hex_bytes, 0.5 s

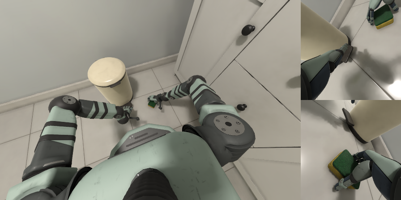R 26 854 398, 0 100 1, -89 0 45, 81, tips 13 -10 103, 18 89 104, 3 89 105, -11 90 102. L -168 776 242, 2 99 -13, 21 -13 -97, 22, tips 46 -87 63, 22 -118 85, 3 -126 90, -15 -121 82. Camera 873, 0 90 44, 100 0 0

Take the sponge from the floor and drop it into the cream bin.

8008008008008008004D08038AF8017FF7558038017537FF801766801800800800800800800B9F800800800800800800800800800800800800
